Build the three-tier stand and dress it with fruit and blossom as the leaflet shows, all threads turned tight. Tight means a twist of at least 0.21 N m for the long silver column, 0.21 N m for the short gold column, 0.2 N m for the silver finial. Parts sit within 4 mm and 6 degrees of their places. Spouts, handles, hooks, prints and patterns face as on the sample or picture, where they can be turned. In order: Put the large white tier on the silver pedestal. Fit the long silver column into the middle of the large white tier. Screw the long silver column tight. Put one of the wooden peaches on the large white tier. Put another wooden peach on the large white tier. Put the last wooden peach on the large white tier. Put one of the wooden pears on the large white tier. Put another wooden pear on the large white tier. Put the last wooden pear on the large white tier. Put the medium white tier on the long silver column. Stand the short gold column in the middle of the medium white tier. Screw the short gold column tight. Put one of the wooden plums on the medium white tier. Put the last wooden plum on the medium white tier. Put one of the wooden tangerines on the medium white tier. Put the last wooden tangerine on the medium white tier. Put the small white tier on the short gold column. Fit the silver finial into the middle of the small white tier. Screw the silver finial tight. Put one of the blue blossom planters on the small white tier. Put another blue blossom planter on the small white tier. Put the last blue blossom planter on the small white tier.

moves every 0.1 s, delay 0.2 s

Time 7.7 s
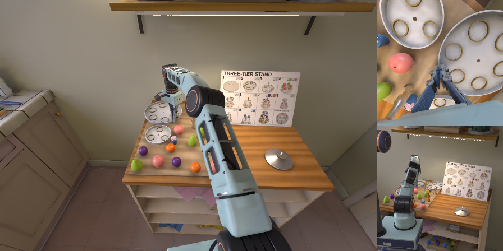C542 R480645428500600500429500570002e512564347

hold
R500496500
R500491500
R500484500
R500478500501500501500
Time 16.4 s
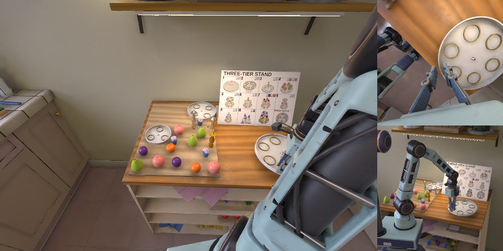C542 R591631338502600504547495588020e547505283

R470486528500495500500
R464488533499490500500
R462488535499483500500
R462489535499478501500
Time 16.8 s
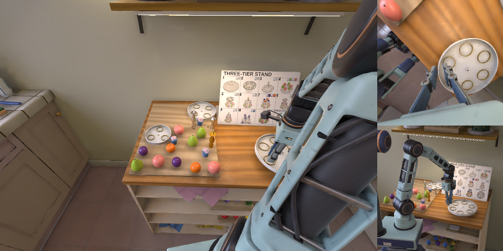C542 R581624348502600505541495591020e543504282

R461489536500475501500
R462489536500474501500
R462489535500473500529
R461490536500473500500
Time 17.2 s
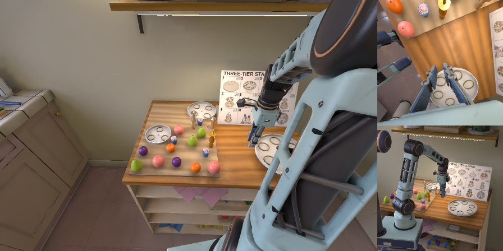C542 R564619363501600504509496600020e542505287

R461490536499473500500
R461490536499473500500
R461491536500474501500
R461492536500474501500
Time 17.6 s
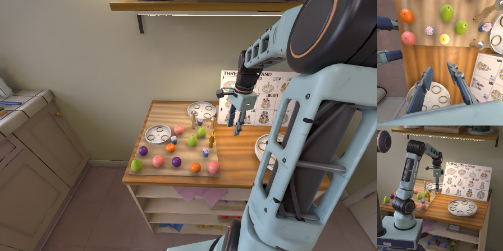C542 R547614379500600502469498595049e542508296

R462492536500474500500
R461492536500474500500
R461492536500475499500
R462494536500480499500
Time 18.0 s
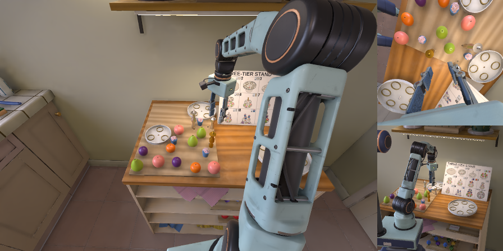C542 R530610394499600501434499575049e541514308

R461495536501485500500
R467499530501491500500
R474503523
R485508515501499501500
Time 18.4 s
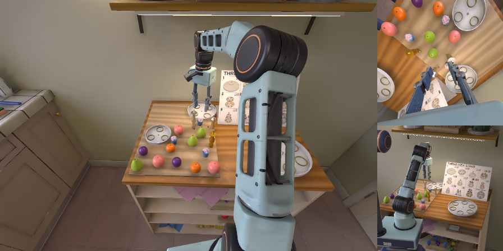C542 R514608409500600500416500554049e536525323

R494510507
R499506502
hold
hold
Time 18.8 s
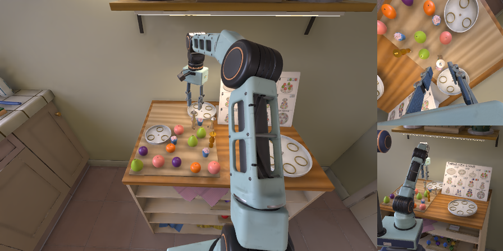C542 R508611415500600500415500553049e532532330

hold
R500504500
R500509500
R500515500
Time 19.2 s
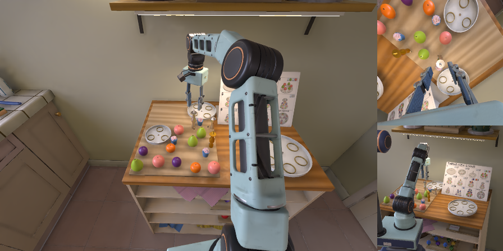C542 R508611415500600501415499553049e532532330

R501519500
R500520500
R500517500
R500511500
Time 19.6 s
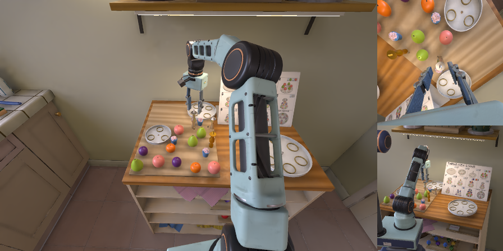C542 R508617415500600501415499553049e533533331

R500506500
hold
hold
R500500500500500500460
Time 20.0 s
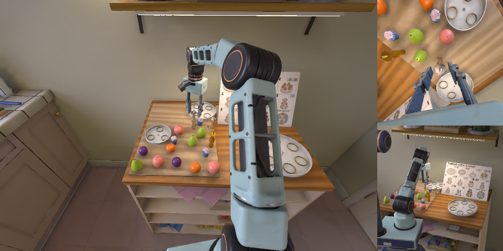C542 R508622415500600501415499553049e533534332

R500500500500500500460
R500500500500500500460
R500500500500500500461
hold
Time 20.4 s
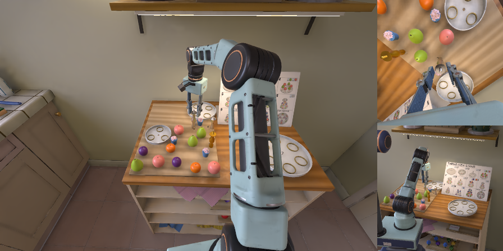C542 R508622415500600501415499553033e533534332

hold
hold
hold
R500496500
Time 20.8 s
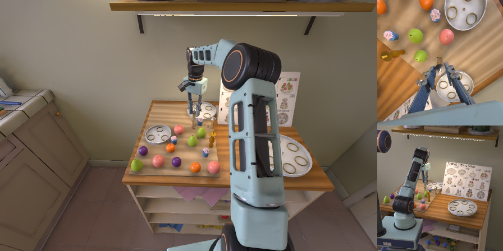C542 R508622415500600501415499553029e533534332

R500491500
R500484500
R501480499
R506479496
R514482493
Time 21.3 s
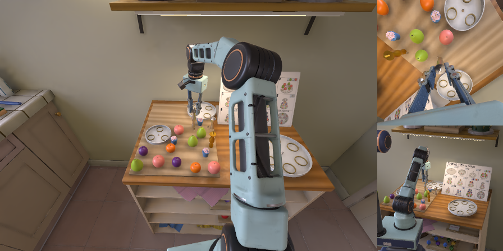C542 R508619415500600501415499553029e533533331

R525485487
R536487481499501500500
R543489476499502500500
R546490475499503500500
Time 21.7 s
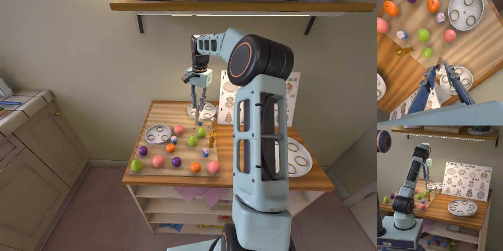C542 R514611412500600501415499553029e536528327

R546491475500504500500
R546492475500505500500
R546492475499505500500
R547493475499505500500
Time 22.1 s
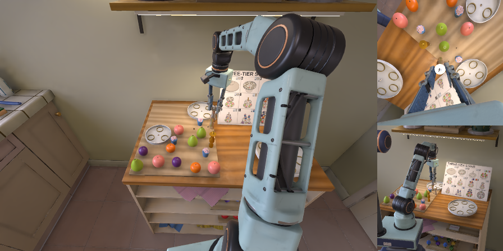C542 R533607401499600501417499557029e544519315

R547494475499505499500
R548494474500505499500
R546494475500505500500
R547495474499505500500
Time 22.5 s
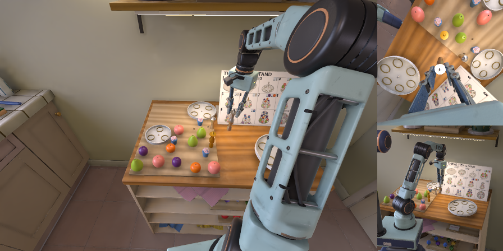C542 R554604390499600501422499563029e549514304

R546497475499505500500
R547498474500505500500
R547498474500505499500
R547499474499504499500
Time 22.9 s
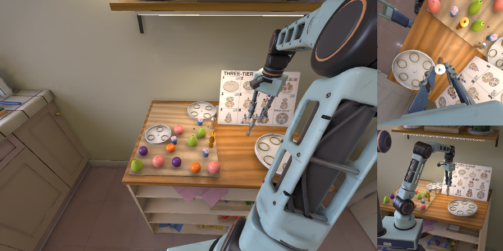C542 R571602381499600501426499568029e552511297

R546501475499503500500
R545504476500503500500
R537511480
R525517486
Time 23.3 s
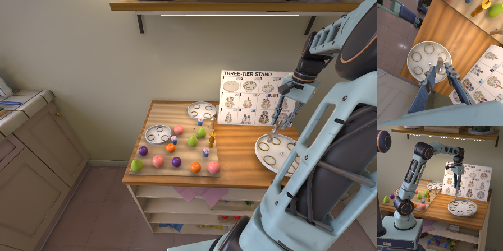C542 R594602368499600500431499573029e556510292

R514517492
R505513497
R501507500
hold
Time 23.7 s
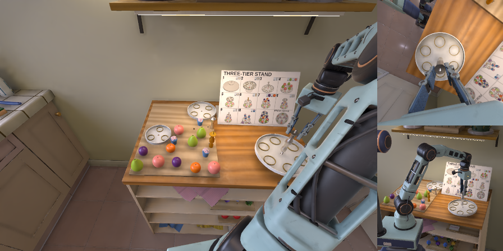C542 R606607362499600501433499574029e561511291

hold
hold
R500500500
R500501501
R501502501
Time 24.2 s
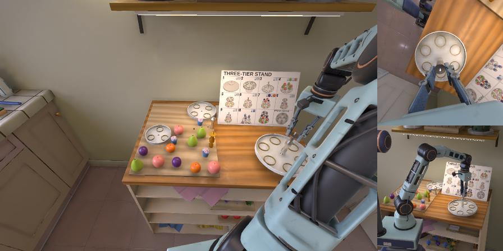C542 R606610361500600501432499574029e561512291

R501504501
R500505501
R500505500
R500505500
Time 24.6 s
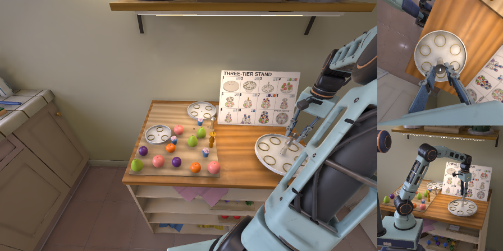C542 R607611362500600501432499574029e562512292

R500505500
R500505500
R500499500
R501499499
